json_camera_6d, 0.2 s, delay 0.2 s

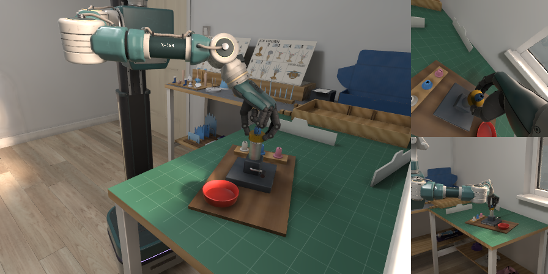R 134 -12 648, -4 92 40, 93 18 -33, 34, tips 17 23 124, 24 73 125, 6 71 125, -10 42 56, -22 42 51. Camera 1179, 4 -92 -39
{"arm": {"position": [0.134, -0.012, 0.648], "rotation": [0.376, -0.354, 0.857, 0.926, 0.180, -0.332], "gripper": 0.034, "thumb": [0.017, 0.023, 0.124], "index": [0.024, 0.073, 0.125], "middle": [0.006, 0.071, 0.125], "ring": [-0.010, 0.042, 0.056], "little": [-0.022, 0.042, 0.051]}}

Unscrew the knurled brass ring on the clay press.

{"arm": {"position": [0.135, -0.013, 0.647], "rotation": [-0.267, -0.389, 0.882, 0.963, -0.083, 0.255], "gripper": 0.019, "thumb": [0.016, 0.042, 0.119], "index": [0.023, 0.062, 0.123], "middle": [0.006, 0.062, 0.122], "ring": [-0.010, 0.043, 0.056], "little": [-0.021, 0.041, 0.051]}}
